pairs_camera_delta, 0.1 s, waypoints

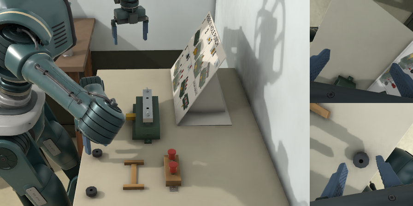R -181 133 1385, 0 85 52, -72 36 -59, 53. L -94 -247 1719, -1 86 52, 93 -19 32, 110. Base. Camera 1673, 0 -85 -52

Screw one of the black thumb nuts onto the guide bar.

R: position x=+1 y=+15 z=+10 | L: position x=+0 y=+0 z=+0 rotation rx=+0.4 ry=+0.6 rz=+0.0 grip=-1 | base forward=+1 left=+0 turn_left=+0.0
